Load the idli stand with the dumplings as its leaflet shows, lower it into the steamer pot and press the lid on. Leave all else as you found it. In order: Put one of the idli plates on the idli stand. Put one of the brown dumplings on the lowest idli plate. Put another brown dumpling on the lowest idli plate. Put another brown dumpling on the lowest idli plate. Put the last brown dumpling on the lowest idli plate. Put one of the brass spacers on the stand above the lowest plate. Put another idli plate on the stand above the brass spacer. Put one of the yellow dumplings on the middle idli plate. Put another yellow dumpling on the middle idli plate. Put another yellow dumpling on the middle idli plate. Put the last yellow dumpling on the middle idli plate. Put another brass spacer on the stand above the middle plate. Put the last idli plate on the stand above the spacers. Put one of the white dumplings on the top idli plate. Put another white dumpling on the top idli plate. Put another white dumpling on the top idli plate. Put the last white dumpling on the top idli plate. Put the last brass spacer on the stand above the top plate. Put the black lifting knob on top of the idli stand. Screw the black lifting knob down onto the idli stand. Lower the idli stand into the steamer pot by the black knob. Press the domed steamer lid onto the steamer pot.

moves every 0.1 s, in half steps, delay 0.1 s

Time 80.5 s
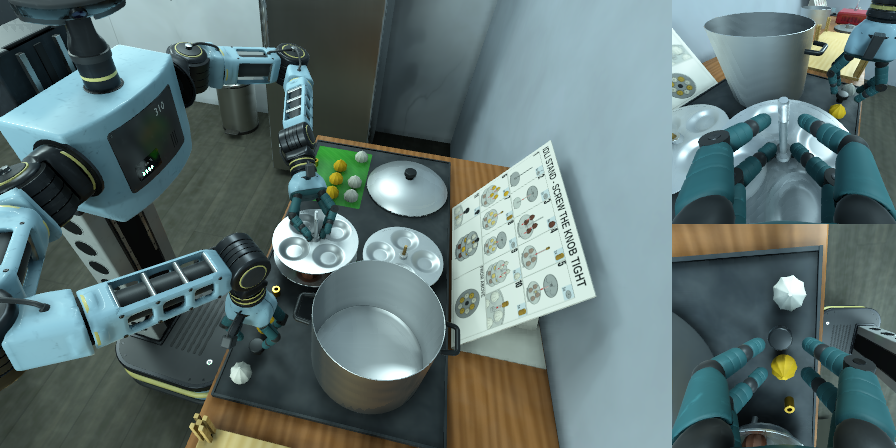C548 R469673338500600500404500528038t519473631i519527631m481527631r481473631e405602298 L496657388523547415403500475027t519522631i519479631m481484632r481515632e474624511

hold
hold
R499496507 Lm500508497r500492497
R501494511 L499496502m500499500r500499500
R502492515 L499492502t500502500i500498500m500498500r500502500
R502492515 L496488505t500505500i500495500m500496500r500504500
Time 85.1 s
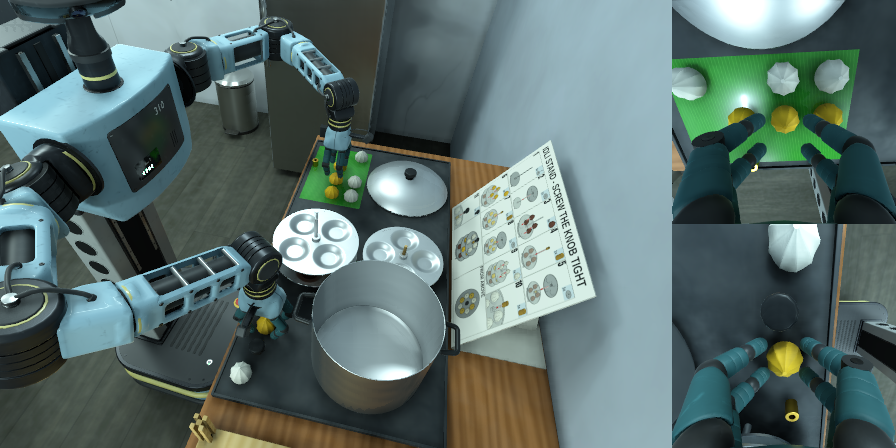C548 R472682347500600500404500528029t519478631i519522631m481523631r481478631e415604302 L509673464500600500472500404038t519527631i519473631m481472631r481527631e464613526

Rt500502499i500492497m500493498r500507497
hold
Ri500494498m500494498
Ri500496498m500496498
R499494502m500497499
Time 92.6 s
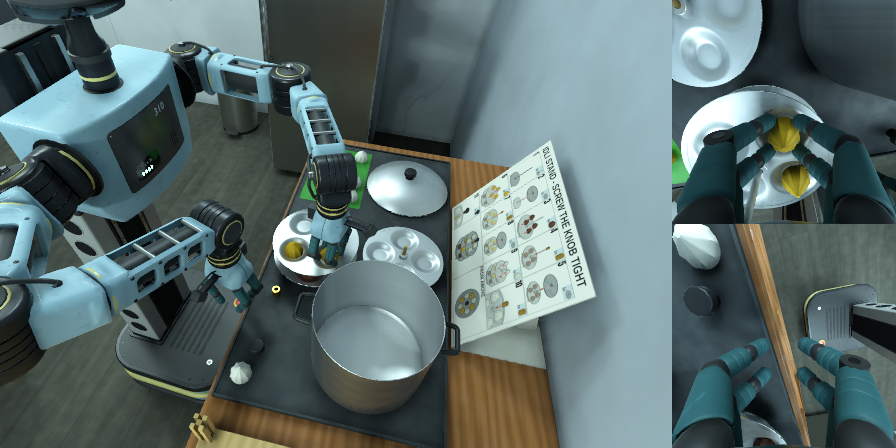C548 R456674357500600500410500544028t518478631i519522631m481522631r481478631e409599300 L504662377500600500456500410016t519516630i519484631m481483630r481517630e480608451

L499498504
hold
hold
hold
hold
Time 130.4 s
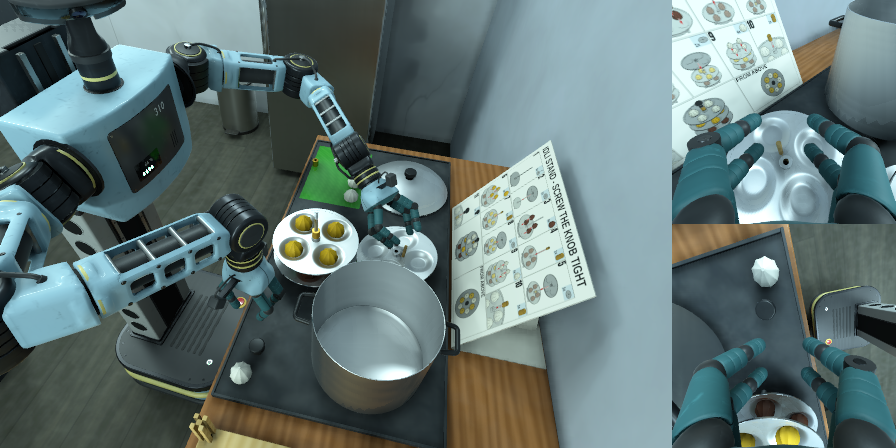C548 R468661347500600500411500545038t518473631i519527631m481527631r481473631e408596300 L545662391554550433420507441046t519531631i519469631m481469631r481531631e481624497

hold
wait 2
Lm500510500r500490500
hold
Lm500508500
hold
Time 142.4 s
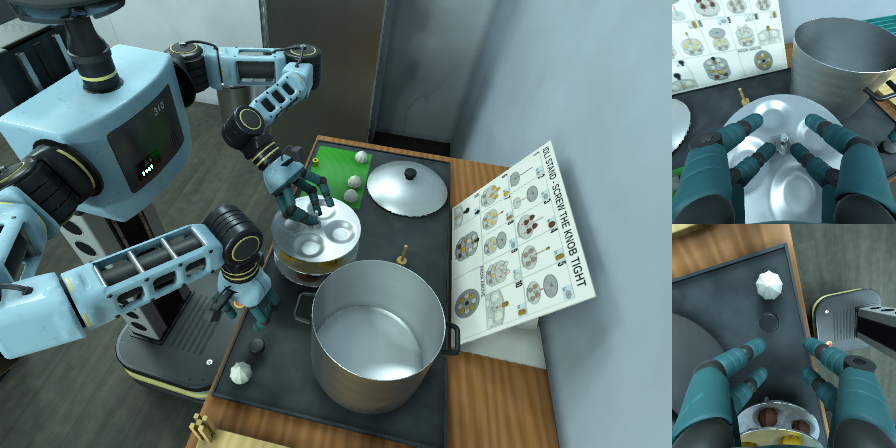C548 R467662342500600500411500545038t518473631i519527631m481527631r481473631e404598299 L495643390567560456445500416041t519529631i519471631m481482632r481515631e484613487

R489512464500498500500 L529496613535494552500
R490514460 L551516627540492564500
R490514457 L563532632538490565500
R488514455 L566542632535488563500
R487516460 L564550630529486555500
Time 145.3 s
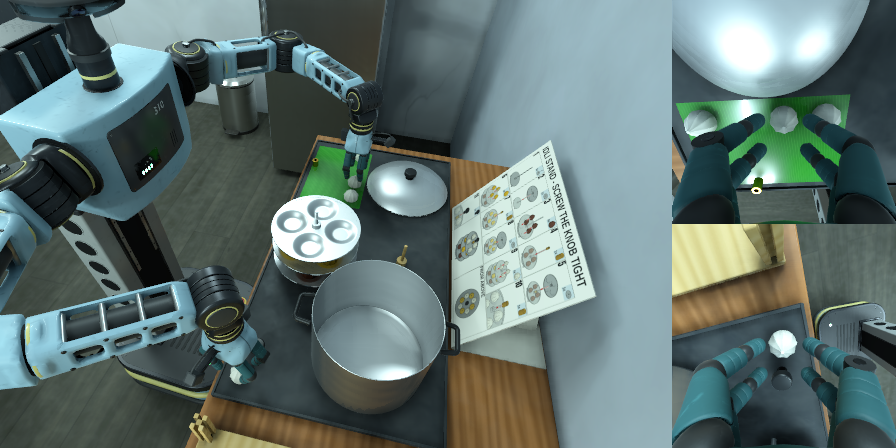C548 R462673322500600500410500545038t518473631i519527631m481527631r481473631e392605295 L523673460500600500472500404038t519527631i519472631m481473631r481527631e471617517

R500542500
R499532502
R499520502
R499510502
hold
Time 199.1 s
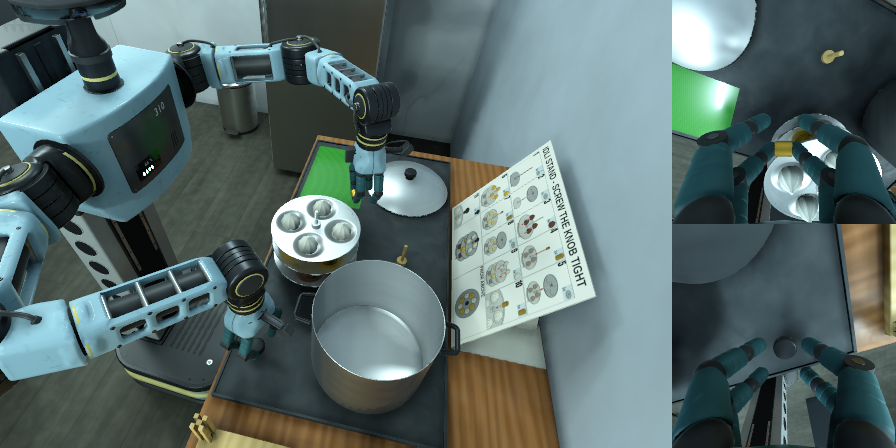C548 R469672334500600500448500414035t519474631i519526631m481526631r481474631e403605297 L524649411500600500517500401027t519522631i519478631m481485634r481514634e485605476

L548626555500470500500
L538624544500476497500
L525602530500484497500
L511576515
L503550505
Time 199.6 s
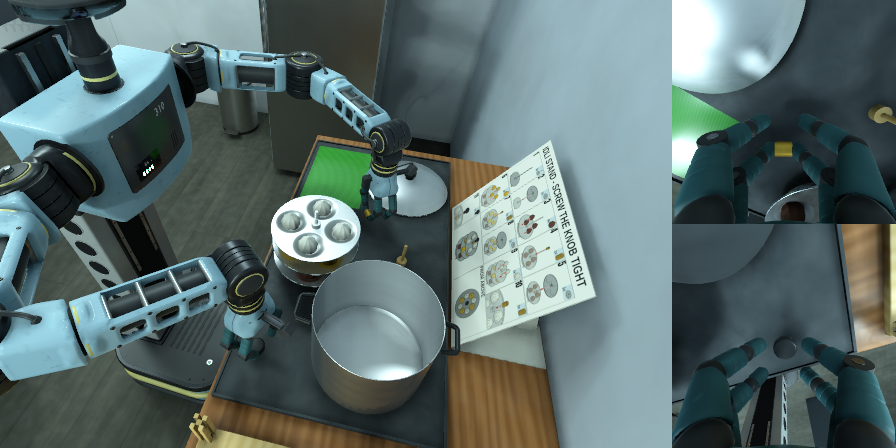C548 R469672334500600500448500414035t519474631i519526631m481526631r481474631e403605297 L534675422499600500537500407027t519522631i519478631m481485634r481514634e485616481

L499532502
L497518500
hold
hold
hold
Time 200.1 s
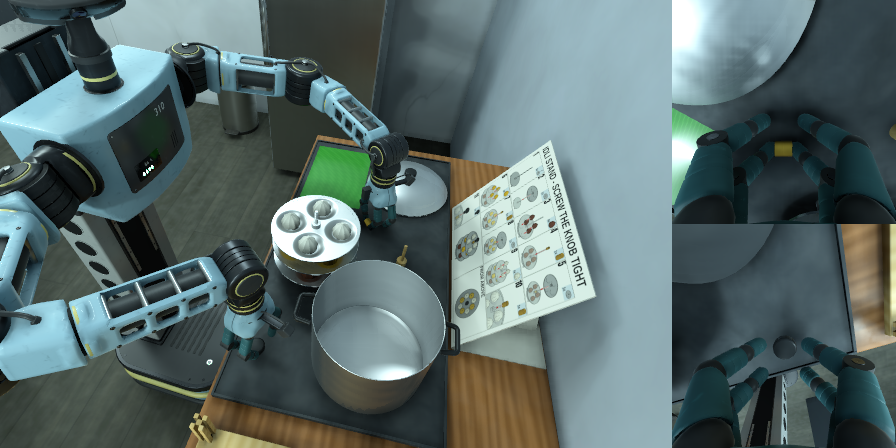C548 R469672334500600500448500414035t519474631i519526631m481526631r481474631e403605297 L534682422500600500538500408027t519522631i519478631m481485634r481514634e485619480

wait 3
L497498500
hold
hold
Lm500506498r500494498
Lm500499500r500499500
Lt500502500i500498500m500498500r500502500
Lt500505500i500495500m500496500r500504500
Lt500503500i500497500m500496499r500505499
Lt500499500i500501500
Lm500492498r500509498
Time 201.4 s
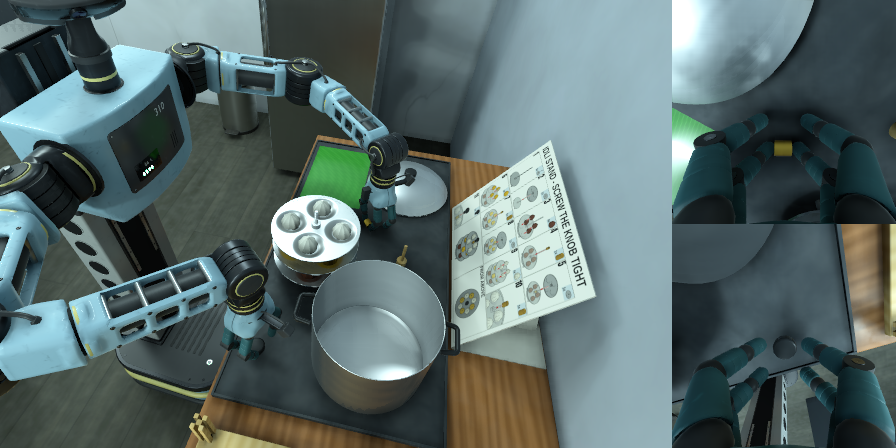C548 R469672334500600500448500414035t519474631i519526631m481526631r481474631e403605297 L534682422500600500538500408034t519525631i519475631m481481634r481517634e485619480

Li500502500m500495498r500506498
Lm500497498
Lm500500499r500500499
L499496502
L499492502m500501500
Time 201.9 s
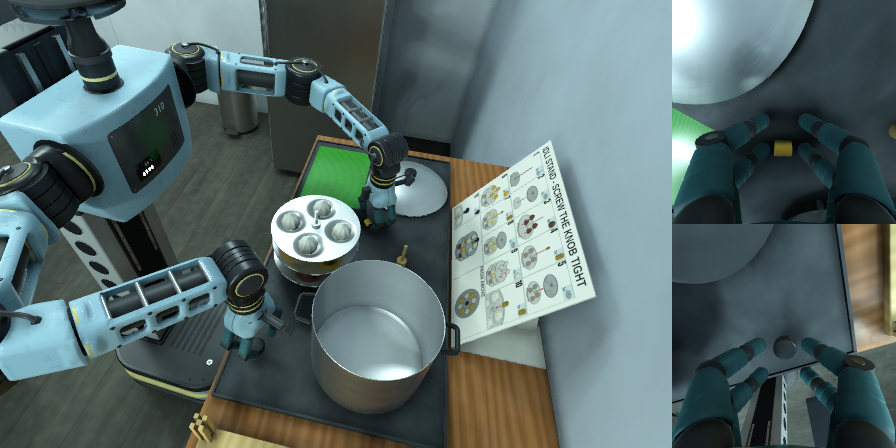C548 R469672334500600500448500414035t519474631i519526631m481526631r481474631e403605297 L534682422500600500538500408029t519523631i519477631m481476631r481524631e485619480

L499482502500504500500
L497466500500510500500
L498462496500532500500
L499472492500564500500
L498488487500592500500
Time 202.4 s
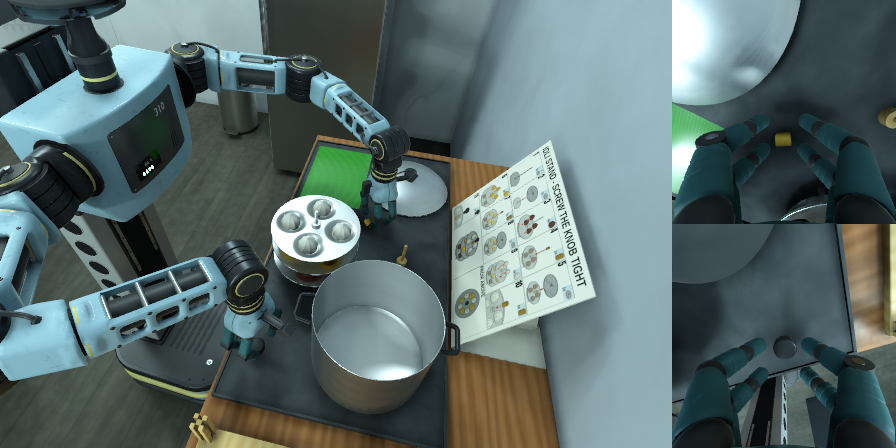C548 R469672334500600500448500414035t519474631i519526631m481526631r481474631e403605297 L534677421500600500527500404029t519523631i519477631m481477631r481524631e485617480

L498496485500608500500
L495498485500612500500
L492498485500614500500
L489498488500614500500
L488498489500614500500
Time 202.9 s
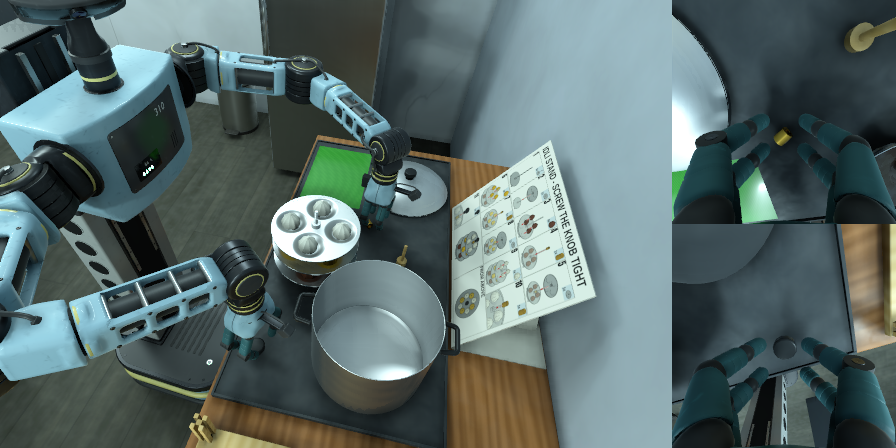C548 R469672334500600500448500414035t519474631i519526631m481526631r481474631e403605297 L534676418500600500450500413029t519523631i519477631m481477631r481524631e485617477

L487498491500602500500
L487500494500582500500
L491500498500554500500
L494500500500528500500
hold
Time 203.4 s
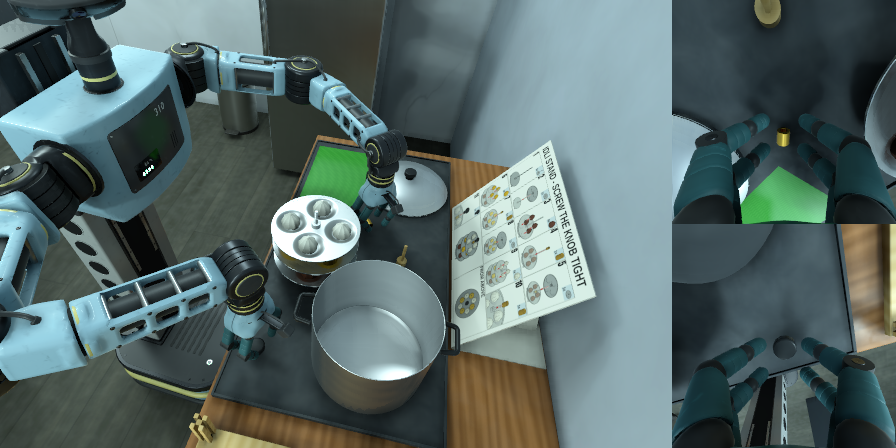C548 R469672334500600500448500414035t519474631i519526631m481526631r481474631e403605297 L532676416500600500409500460029t519523631i519477631m481477631r481524631e485617477

hold
hold
L500510503499496502500
L500522503499494502500
L500528503
L499526502
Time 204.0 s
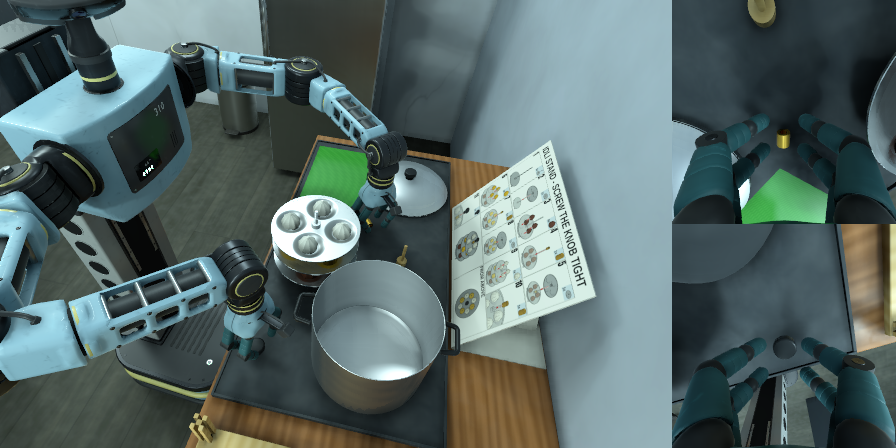C548 R469672334500600500448500414035t519474631i519526631m481526631r481474631e403605297 L532678416500600500408500460029t519523631i519477631m481477631r481524631e485617477

L499520502
L499516502
hold
hold
hold
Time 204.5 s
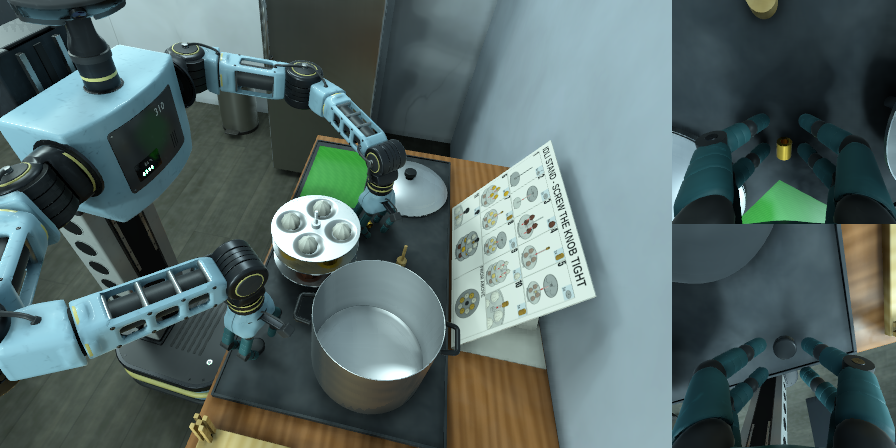C548 R469672334500600500448500414035t519474631i519526631m481526631r481474631e403605297 L532682416499600500409500460029t519523631i519477631m481477631r481524631e485619476

hold
Lm500510500r500490500
hold
Lm500510500r500489500
Lm500508500r500492500
Lm500509499r500490499
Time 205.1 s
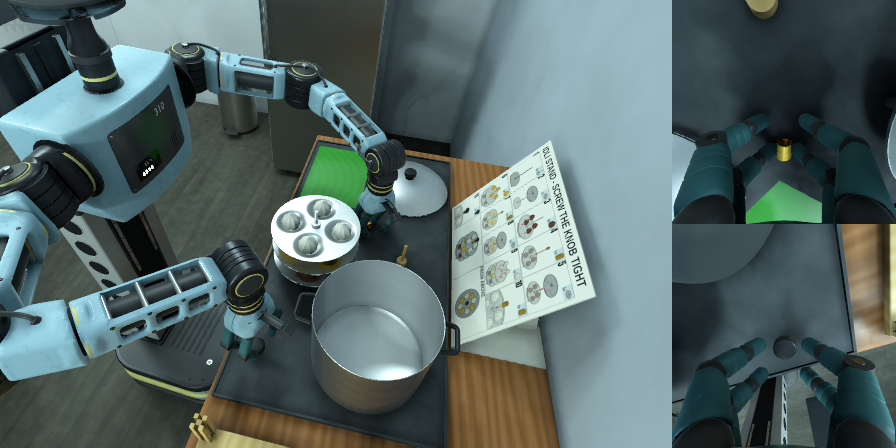C548 R469672334500600500448500414035t519474631i519526631m481526631r481474631e403605297 L532682416500600500409500460029t519523631i519477631m481485632r481515632e485619476

Lm500512498r500487497
Lm500513497r500487497
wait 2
L497486503485500492500r500487496
L496472507469500486500
L495466512452500479500
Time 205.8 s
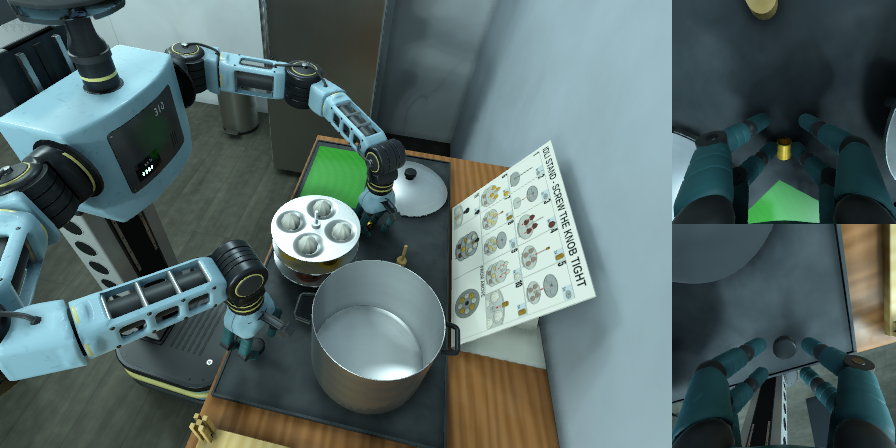C548 R469672334500600500448500414035t519474631i519526631m481526631r481474631e403605297 L532682416500600498409500460029t519523631i519477631m481486634r481515634e485619477

L492470515442500476500
L491478516436500473500e462518629
L491482516433500471500
L491488516431500472500
L491494516431500472500
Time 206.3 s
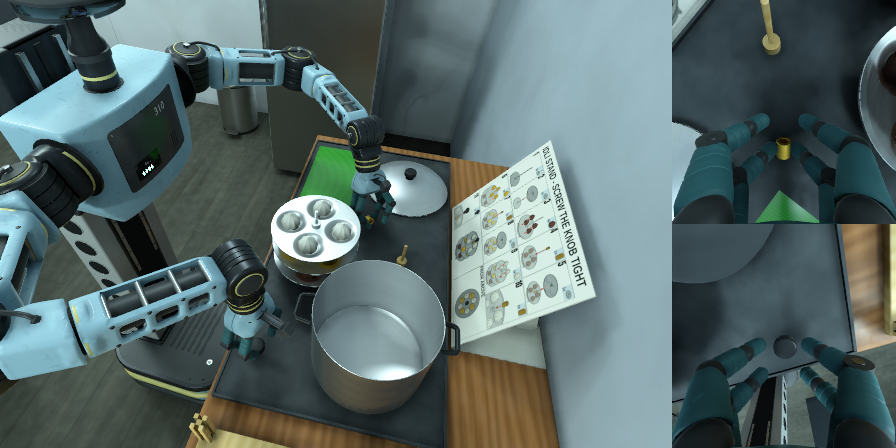C548 R469672334500600500448500414035t519474631i519526631m481526631r481474631e403605297 L531676417518590459409501459029t519523631i519477631m481486634r481514634e479622503

L490502515431500472500
L490506515431500472500
L492508515440500474500
L495510514453498478500
L499514513471498485500
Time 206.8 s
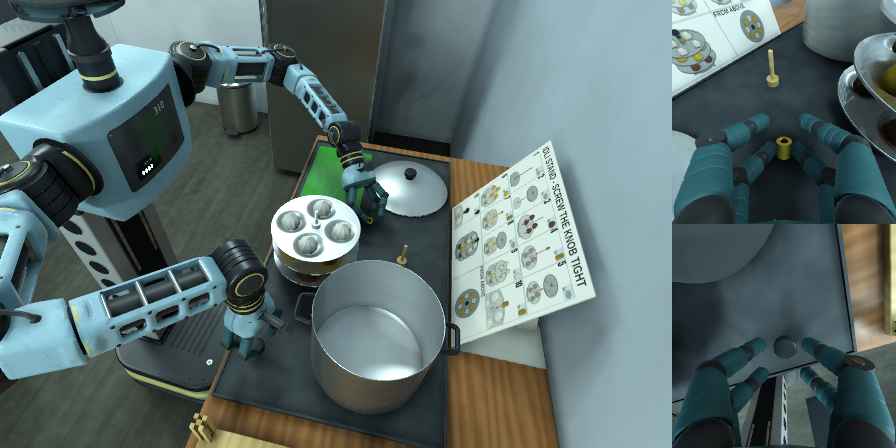C548 R469672334500600500448500414035t519474631i519526631m481526631r481474631e403605297 L530676419533555423408499460029t519523631i519477631m481486634r481514634e466629521

L499518507
L500514503
hold
hold
L497500500
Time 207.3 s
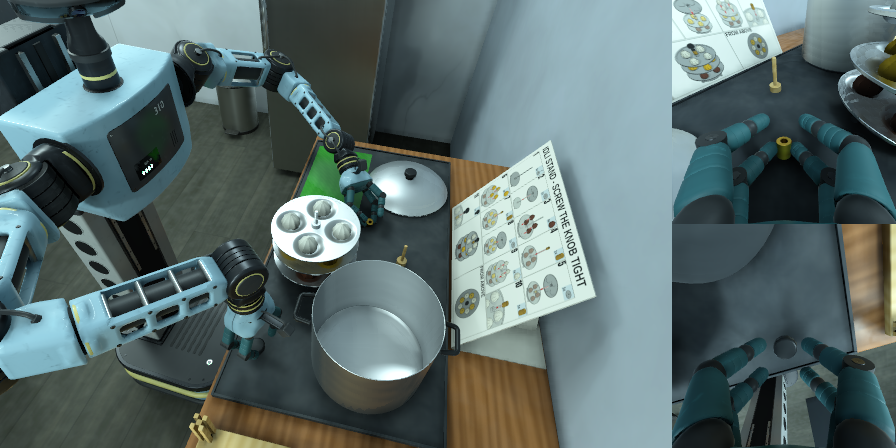C548 R469672334500600500448500414035t519474631i519526631m481526631r481474631e403605297 L530678420537542417409500460029t519523631i519477631m481486634r481514634e462634522

hold
hold
hold
hold
L498500499
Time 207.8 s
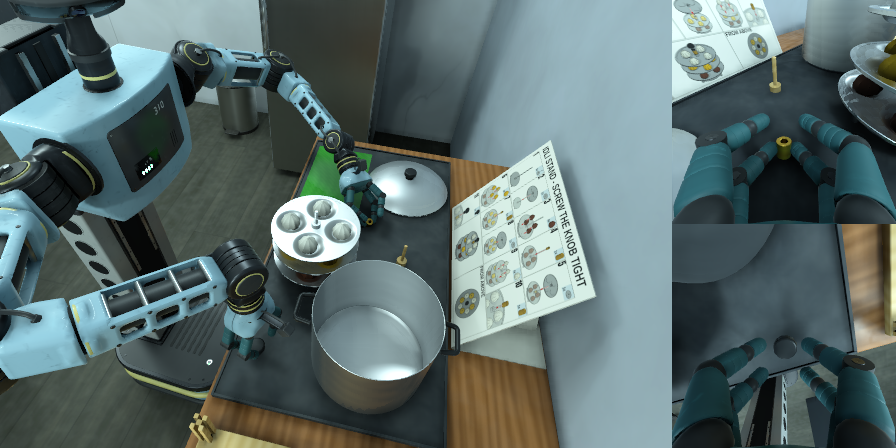C548 R469672334500600500448500414035t519474631i519526631m481526631r481474631e403605297 L530678420537542417409500459029t519523631i519477631m481486634r481514634e462634522

hold
hold
Lm500506498r500494498
Lm500501500r500501500
Lt500502500i500498500m500498500r500502500
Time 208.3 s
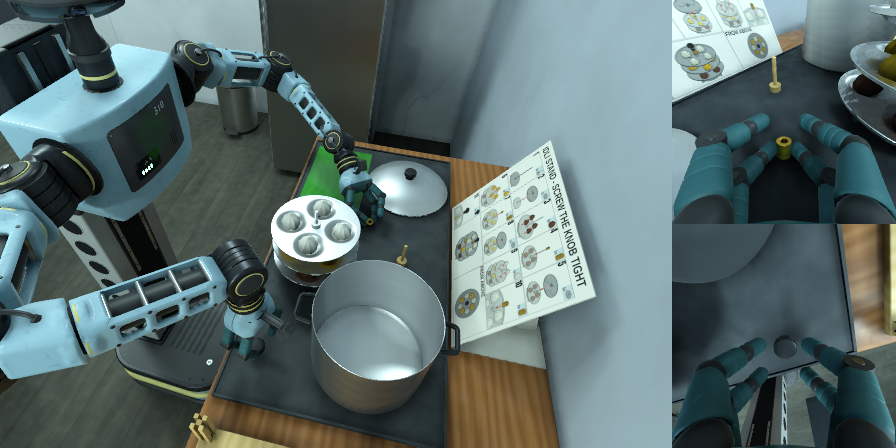C548 R469672334500600500448500414035t519474631i519526631m481526631r481474631e403605297 L530678420537542417409500459029t519523631i519477631m481485634r481515634e462634522

Lt500503500i500497500m500497500r500503500
Lt500499500i500501500
Lt500497500i500503500
Li500503500m500492498r500508498
Lt500499500m500493498r500507498
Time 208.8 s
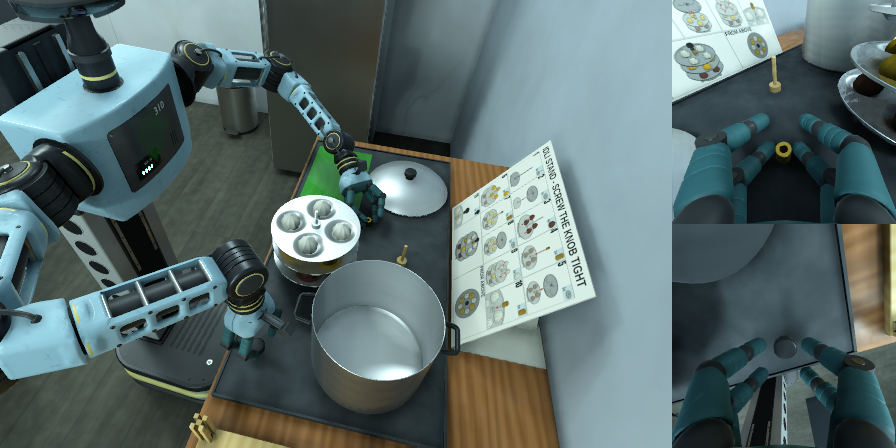C548 R469672334500600500448500414035t519474631i519526631m481526631r481474631e403605297 L530678420537542417409500460028t519522631i519478631m481482634r481518634e462635522

Lm500495498r500505498
Lm500499498r500501498
Lm500501499r500499499
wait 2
L497496500
L498496499504500501500
L498496496513500506500
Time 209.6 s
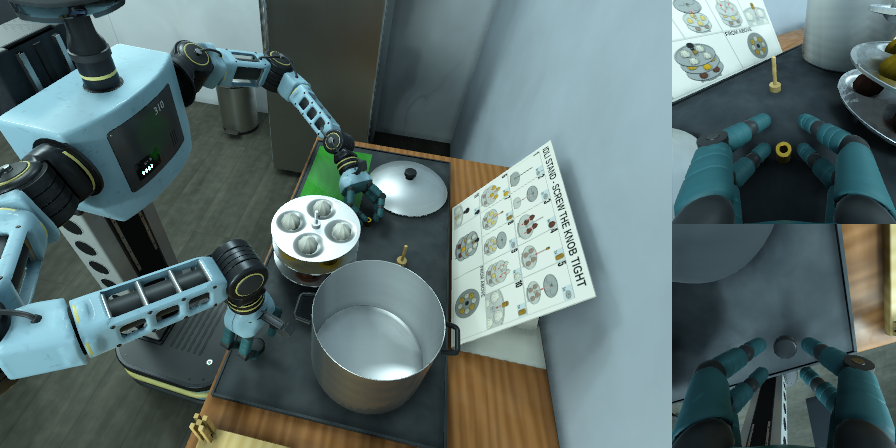C548 R469672334500600500448500414035t519474631i519526631m481526631r481474631e403605297 L530678420537542417409500459027t519522631i519478631m481477631r481523631e462634522

L500498494523500510500
L500498494531500514500
L502498494534500513500e534464476
L503500497531500514500
L501500498525498511500
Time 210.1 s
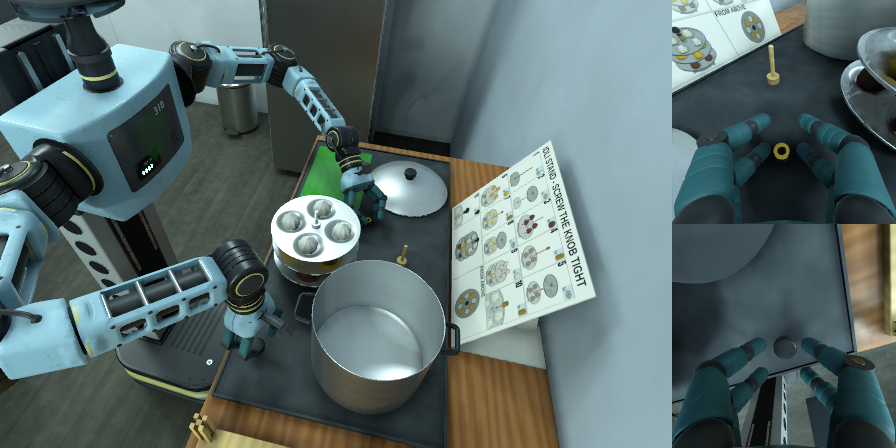C548 R469672334500600500448500414035t519474631i519526631m481526631r481474631e403605297 L530679419532559426408500460027t519522631i519478631m481477631r481523631e468627519

hold
hold
L499498502503500500500
hold
hold
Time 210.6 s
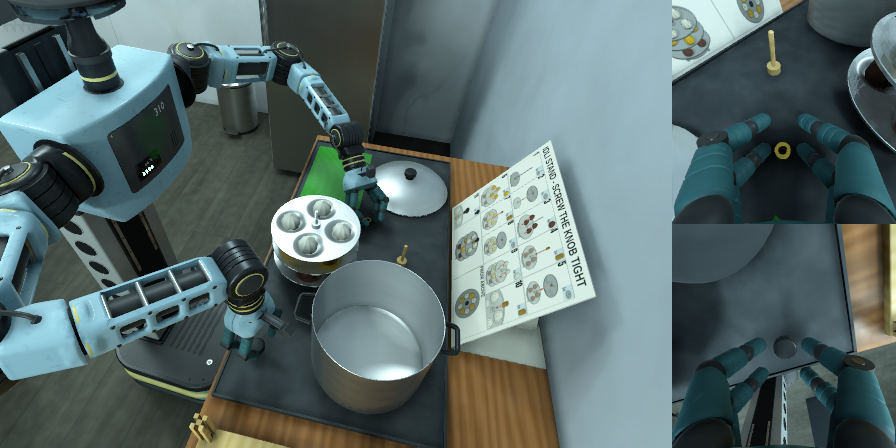C548 R469672334500600500448500414035t519474631i519526631m481526631r481474631e403605297 L530679419530567432409500459027t519522631i519478631m481477631r481523631e470626517

hold
L499498502
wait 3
Lm500510500r500489500
hold
Lm500510500r500489500
Lm500507499r500493499
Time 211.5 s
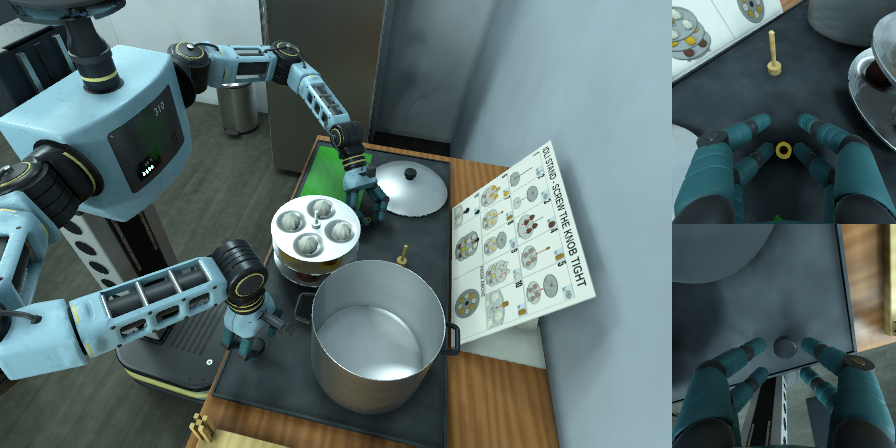C548 R469672334500600500448500414035t519474631i519526631m481526631r481474631e403605297 L531679419530567432409500459027t519522631i519478631m481484631r481515632e470626517

Lm500511499r500489498
L499500502m500512498r500487497
Lm500512498r500487497
Lm500513496
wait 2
L497478497
L492452493
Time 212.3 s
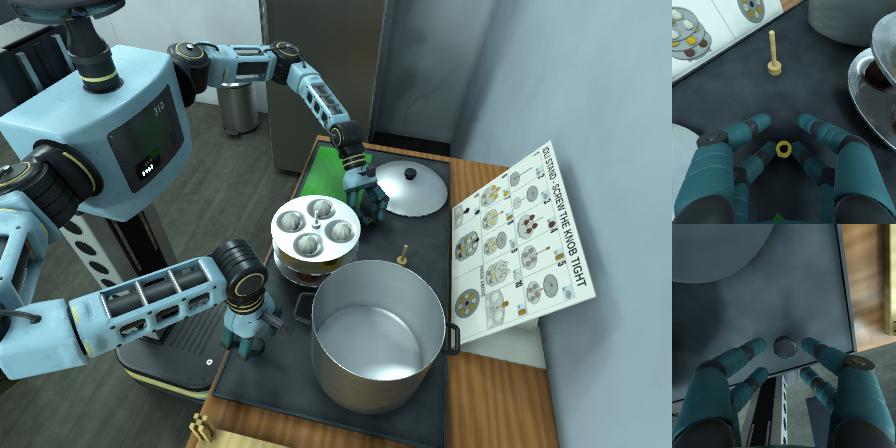C548 R469672334500600500448500414035t519474631i519526631m481526631r481474631e403605297 L531679419531567432409500459027t519522631i519478631m481486634r481514634e470626517

L480414483
L468388472
L456370462
L449366455
L443368447
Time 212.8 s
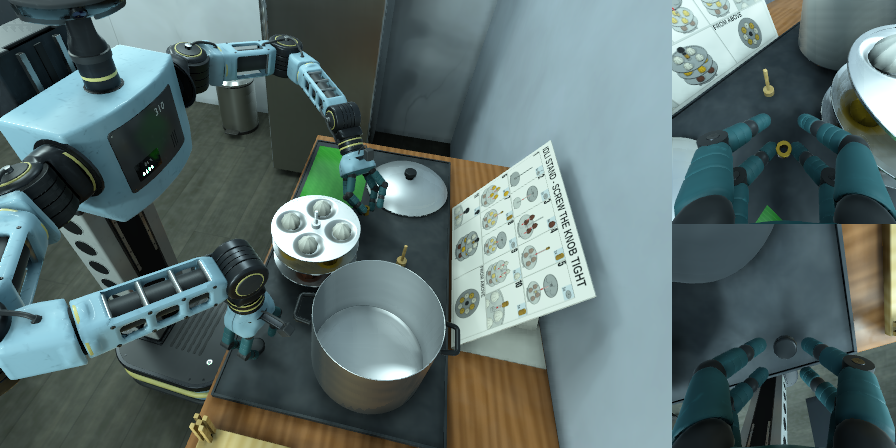C548 R469672334500600500448500414035t519474631i519526631m481526631r481474631e403605297 L526661415531567432409500459027t519522631i519478631m481486634r481514634e470620518

L437374442
L426386433e530456460
L417400425e532454448
L406428416e534460440
L403460413e534470431
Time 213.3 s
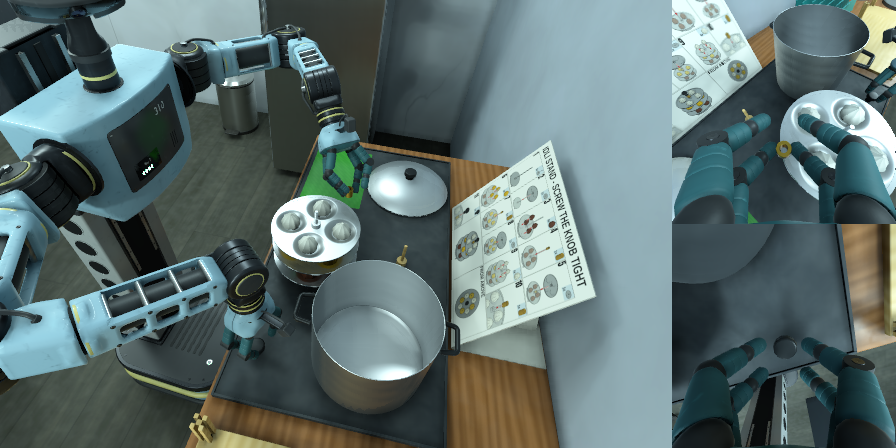C548 R469672334500600500448500414035t519474631i519526631m481526631r481474631e403605297 L513635402531567432409500459027t519522631i519478631m481486634r481514634e475611512

L418494426
L440516447
L467518474
L484510491
hold
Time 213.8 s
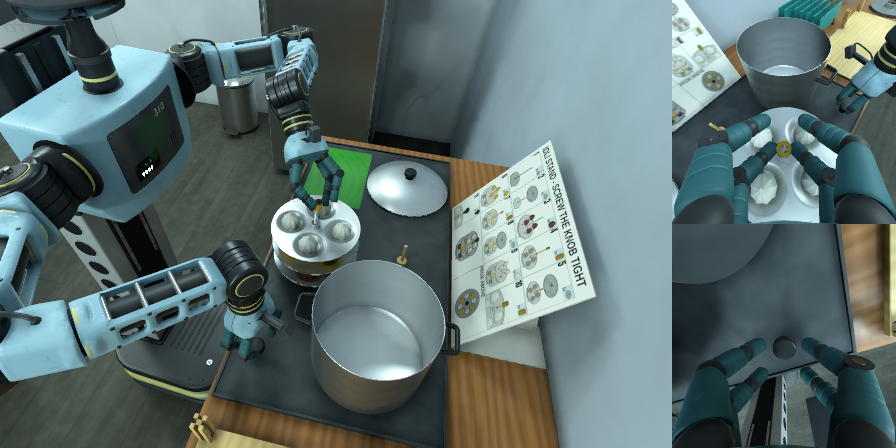C548 R469672334500600500448500414035t519474631i519526631m481526631r481474631e403605297 L497633387531567433409500459027t519522631i519478631m481486634r481514634e481608500

hold
L499500502500502500500
hold
hold
hold
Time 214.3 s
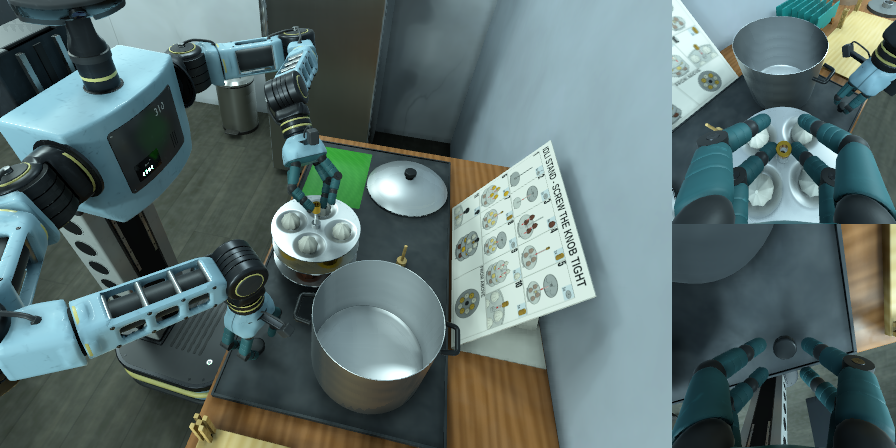C548 R469672334500600500448500414035t519474631i519526631m481526631r481474631e403605297 L497633387530567432408500460027t519522631i519478631m481486634r481514634e481608500

L499502504
L498504506
L498510506
L497512503
hold
L499504502
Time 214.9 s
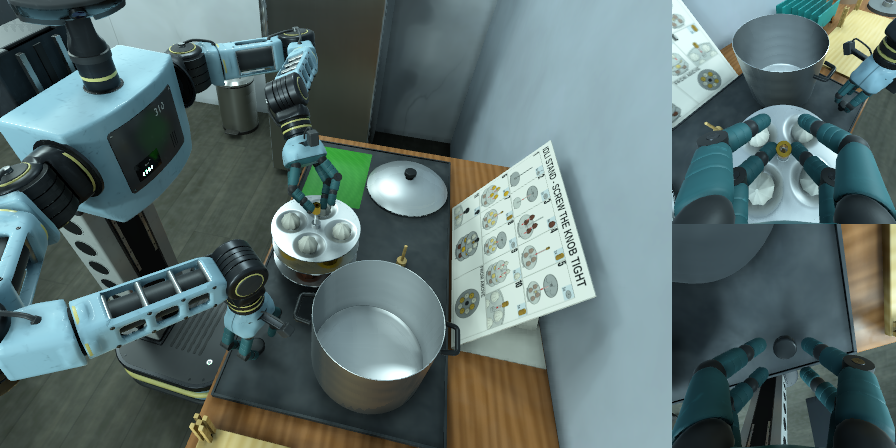C548 R469672334500600500448500414035t519474631i519526631m481526631r481474631e403605297 L497635388530567432408500460027t519522631i519478631m481486634r481514634e481609501

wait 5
L497498503
hold
hold
L497512503
L499524502
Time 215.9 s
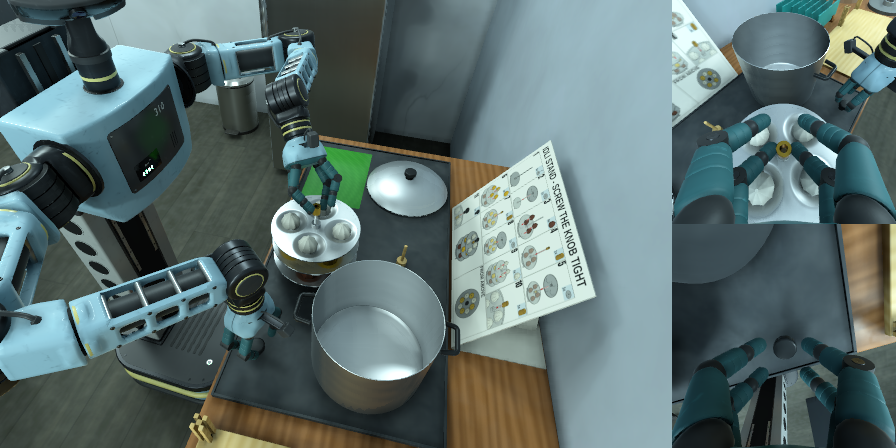C548 R469672334500600500448500414035t519474631i519526631m481526631r481474631e403605297 L497635388530567432408500460027t519522631i519478631m481486634r481514634e480609501

L499532502
L499532502
L497528503
L497522503
L499514502
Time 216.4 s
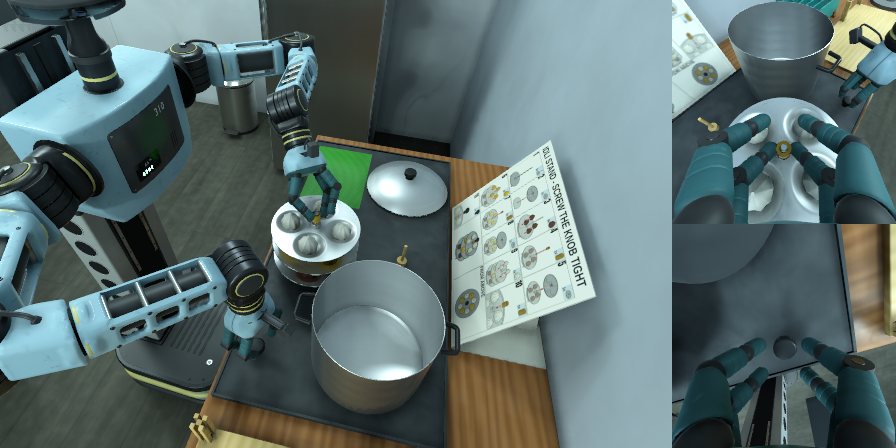C548 R469672334500600500448500414035t519474631i519526631m481526631r481474631e403605297 L497641388530567432408500460027t519522631i519478631m481486634r481514634e480612501

L499506502
hold
hold
R500512500 Lm500506498r500493498
R500526500 L499498502m500501500r500501500
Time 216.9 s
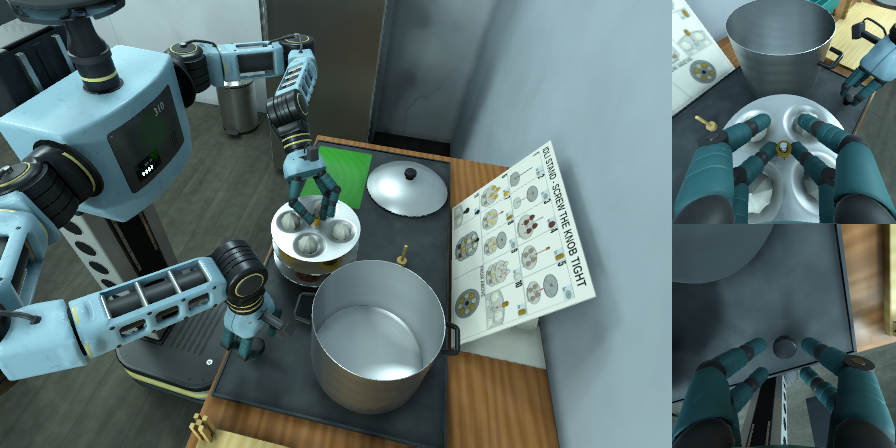C548 R469672334500600500448500414035t519474631i519526631m481526631r481474631e403605297 L497643388530567432408500460027t519522631i519478631m481486634r481514634e480613502

R500532500 L499494502t500502500i500498500m500498500r500502500
R500530500 L498488506t500505500i500495500m500496499r500504499
R499522502 L485466532t500507500i500492500m500487498r500512498
R499516502 L474448557t500503500i500496500m500487497r500513497
L474454554t500499500i500499500m500491498r500509498
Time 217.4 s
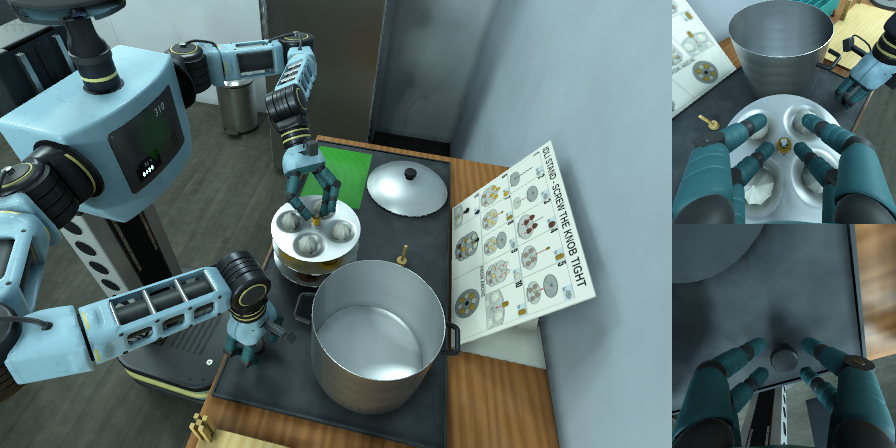C548 R469679334500600500448500414035t519474631i519526631m481526631r481474631e404607297 L496640390530567432408500460038t519527631i519473631m481478633r481522633e480612503

Lt500498500m500497499r500503499
L494490510
Li500501500m500501500r500499500
hold
Lm500501500r500499500
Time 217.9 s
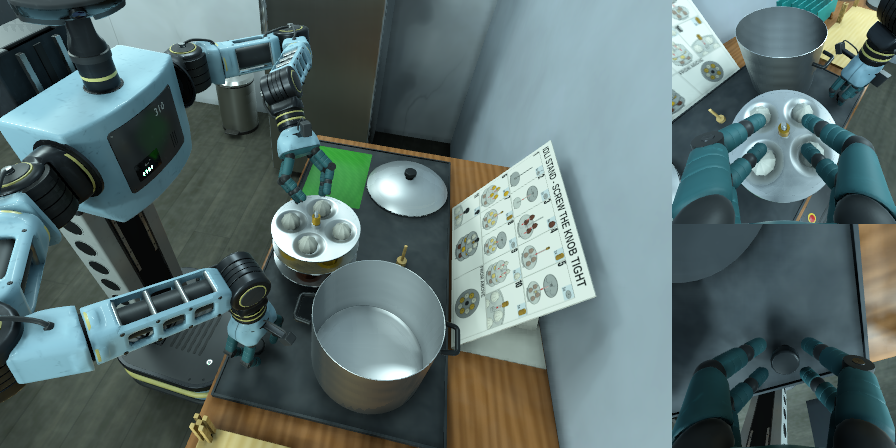C548 R469679334500600500448500414035t519474631i519526631m481526631r481474631e404608297 L494635396530567432408500460036t519526631i519473631m481473631r481527631e477610509

Rt500504501i500494500m500495500r500505500 Lt500503500i500497500m500498500r500502500
hold
Rt500504500m500495500r500505500
Rt500506500i500494500m500495500r500505500 Li500499500
Rt500506500i500494500m500495500r500505500
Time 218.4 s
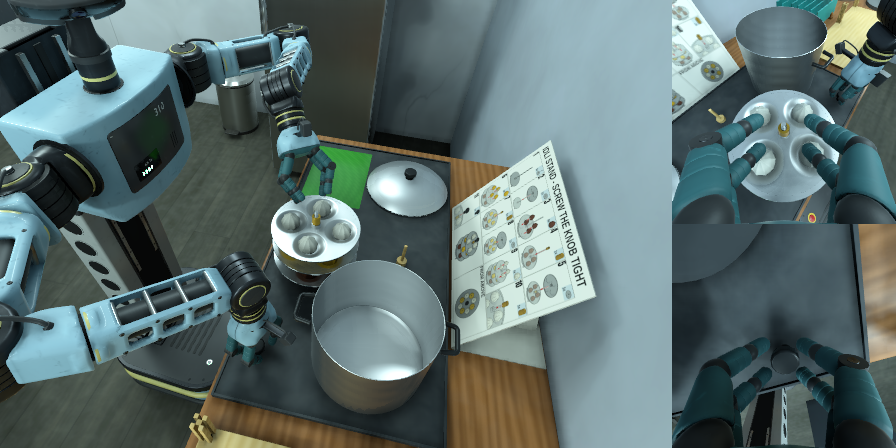C548 R469679334500600500448500414024t519479631i519520631m481520631r481480631e404608297 L493635396530567432408500460041t519529631i519471631m481471631r481529631e477610509

Ri500494500m500495500r500505500
Rt500505500i500494500m500495500r500505500
Rt500506500i500494500m500495500r500505500
Rt500506500m500495500r500505500
Rt500502500i500499500m500497500r500503500
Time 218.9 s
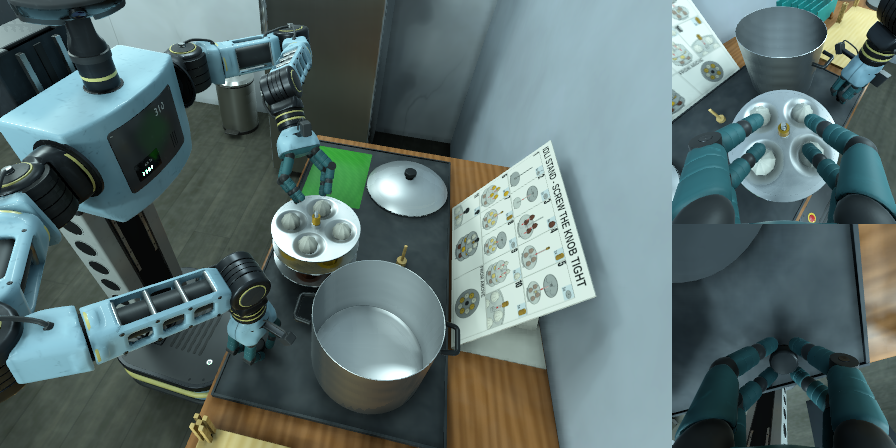C548 R469679334500600500448500414007t519488631i519512632m481514631r481486631e404608297 L493635396530567432408500460041t519529631i519471631m481471631r481529631e477610509

Rt499502498i500495497m500495498r500505498
Rt499505497i500489495m500490496r500510496
Rt500508496i500486493m500487494r500514494
hold
R499486502i500490496 L509500511498498499500
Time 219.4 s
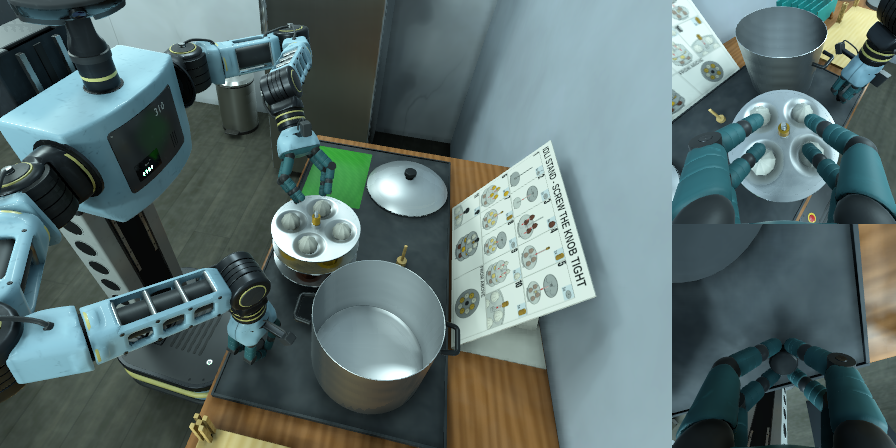C548 R469679334500600500448500414001t519491630i519508629m481511630r481488631e404608297 L493635396530567432408500460041t519529631i519471631m481471631r481529631e477610509

R499460502i500490495r500512494 L528502529496496499500
R499422502 L555510553494494498500
R497382503 L582522577493490496500
R496366520499480502500e500456506 L600532592491488495500
R492372549499450502500e518452513 L609536600490488494500
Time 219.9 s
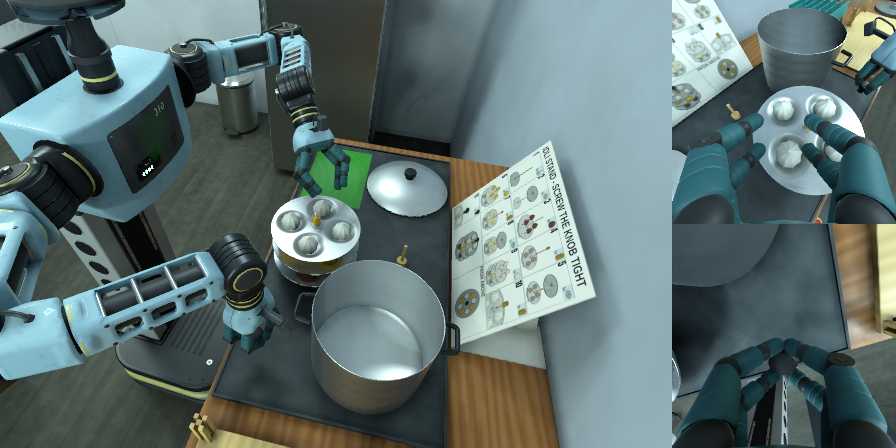C548 R469662335501600500450501413000t519492629i519507629m481510630r481489630e402603297 L506638407535563431411500455041t519529631i519471631m481471631r481529631e470613519

R490398579499416502500e534456519 L611538604490486494500
R487428603500392503500e548464524 L612538603490486494500
R486450613500378503500e559468530 L612538603490486494500
R489462616500372503500 L612538603490486494500
R498466612502370501500 L612540603491486492500
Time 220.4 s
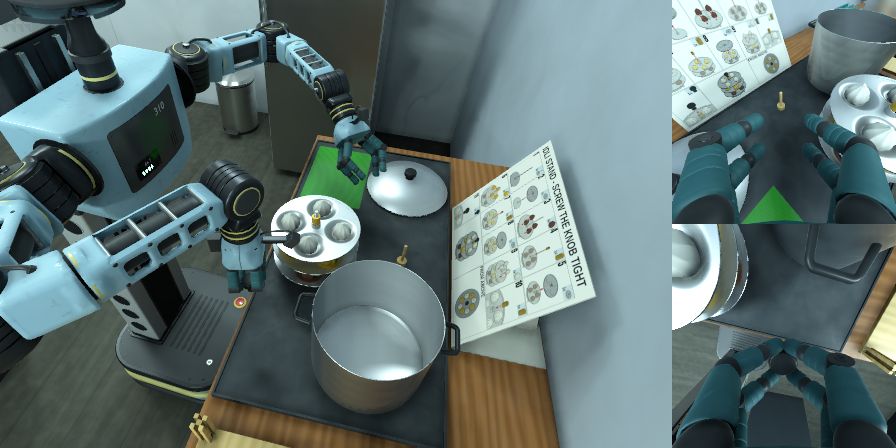C548 R467647352500600499514499401000t519492629i519507629m481510630r481489630e409596301 L528646427542557430414499448041t519529631i519471631m481471631r481529631e462616528

R512466608502368501500 L612538603491486492500
R531464599502368501500 L612538603491486492500
R550464589502368501500e582486567 L610540602491486492500
R566466579502370501500e579490571 L598544588492488493500
R583466572503370500500e576494580 L574548567494490495500
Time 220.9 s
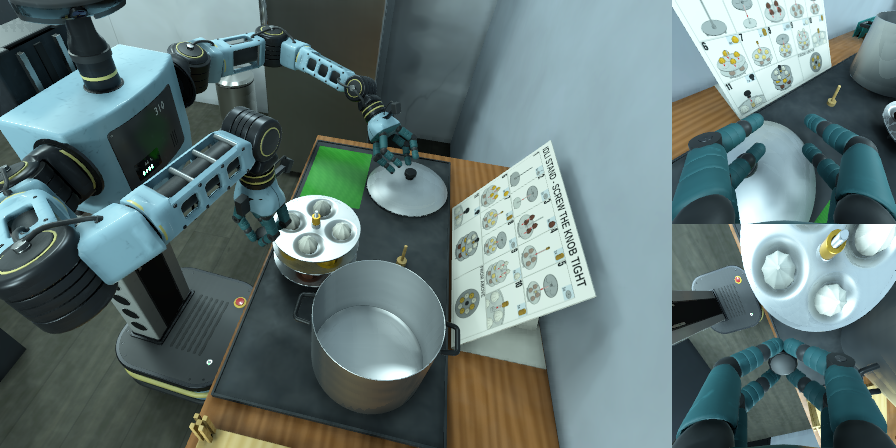C548 R475638375499600499594500465000t519492629i519507629m481510630r481489630e429591315 L555655451552549430420499440041t519529631i519471631m481471631r481529631e460621528

R591466566501372498500e572498584 L545540542497492495500
R593466560501374498500e567502590 L521524518
R583476551501390498500e555504583
R564496540501414498500 L498500499
R540508524500446497500
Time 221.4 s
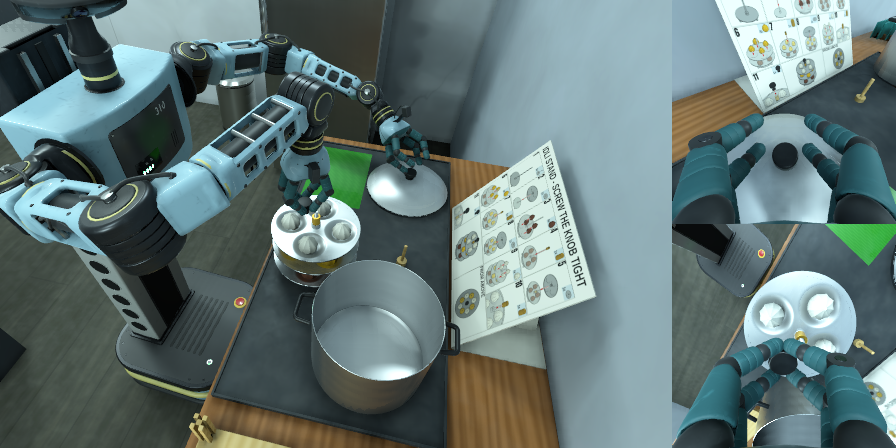C548 R492633387499600500590501544000t519492629i519507629m481510630r481489630e440591330 L561661457555547431422500437041t519529631i519471631m481471631r481529631e462624527

R519508511501472496500
hold
hold
hold
hold
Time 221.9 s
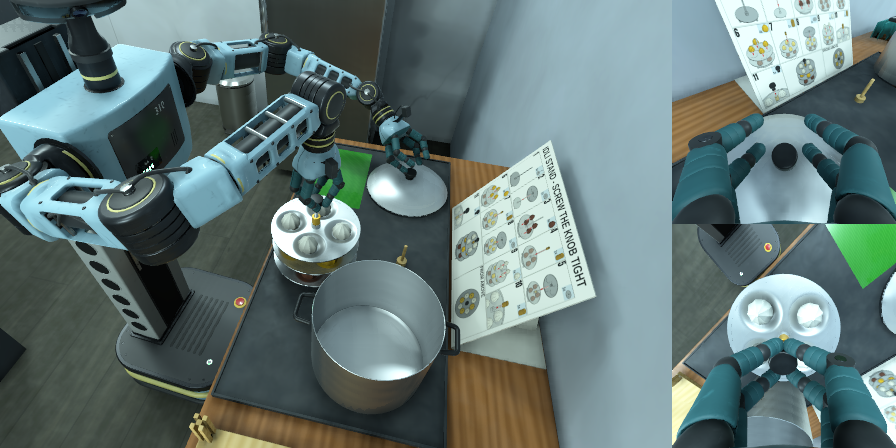C548 R496634390500600500580500559000t519492629i519507629m481510630r481489630e443592335 L561661457556547431422500437041t519529631i519471631m481471631r481529631e462624527

hold
hold
R497500495 L497498497
L497496495
R497500495
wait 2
